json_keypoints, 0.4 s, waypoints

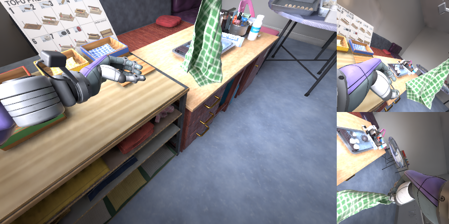R 604 -102 377, -30 -41 -86, 72 -69 7, 0, tips 17 46 123, 22 54 127, 5 43 123, -12 47 122. L 524 80 206, 30 -88 -37, -95 -32 0, 24, tips 15 -27 125, 21 -66 125, 4 -66 125, -13 -67 121. Base. Head 0 50. Camera 196 0 436, 64 0 -77, 0 -100 0
{"right": {"points": [640.2, -52.6, 480.2, 596.5, -94.9, 376.3, 611.0, -108.7, 377.8], "thumb": [16.6, 45.9, 123.5], "index": [22.2, 54.2, 126.8], "middle": [4.8, 43.5, 123.5], "ring": [-12.3, 47.4, 121.9]}, "left": {"points": [488.2, 185.5, 250.3, 503.2, 72.9, 205.9, 545.1, 87.1, 206.0], "thumb": [14.7, -27.1, 124.8], "index": [21.2, -66.4, 125.2], "middle": [4.3, -66.2, 125.4], "ring": [-12.7, -66.6, 121.2]}, "base": [0.0, 0.0, 0.000], "head": [0.002, 0.872]}

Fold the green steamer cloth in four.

{"right": {"points": [640.2, -52.9, 480.5, 596.6, -95.2, 376.6, 611.0, -109.0, 378.0], "thumb": [21.8, 84.5, 98.7], "index": [18.0, 24.2, 111.5], "middle": [5.7, 33.9, 117.3], "ring": [-12.3, 47.6, 121.8]}, "left": {"points": [488.2, 185.5, 250.3, 503.4, 72.9, 205.9, 544.9, 87.0, 206.1], "thumb": [15.0, -27.7, 124.5], "index": [21.3, -65.6, 125.3], "middle": [4.3, -66.2, 124.9], "ring": [-12.7, -66.5, 121.3]}, "base": [0.2, -0.2, 0.000], "head": [0.001, 0.872]}
